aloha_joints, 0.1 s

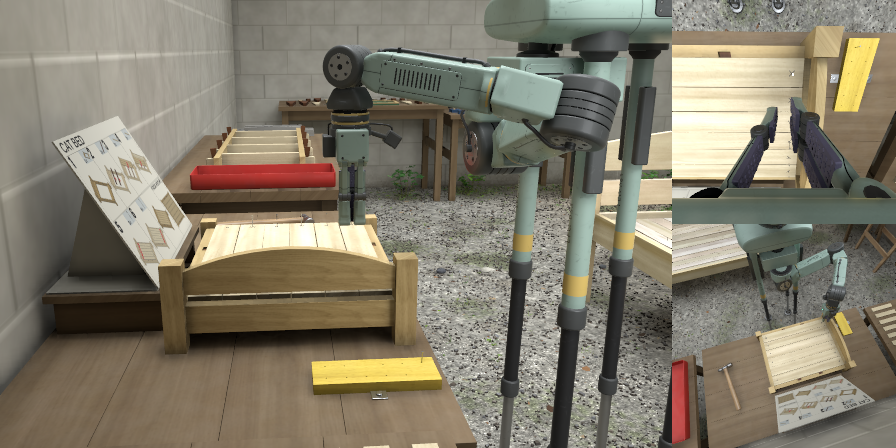R joints -96 104 70 123 -113 -99 -32, 538 190 216, -1 0 -100, 0 100 0, 16. Torso joints 598. Base. Camera 645 1261 489, -7 -96 -26, -100 8 -1
[-1.678, 1.819, 1.220, 2.154, -1.979, -1.724, -0.551, 0.13, 0.598, 0.000, 0.000, 0.000]

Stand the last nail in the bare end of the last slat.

[-1.811, 1.805, 1.226, 2.128, -1.959, -1.738, -0.389, 0.13, 0.598, 0.000, 0.000, 0.000]
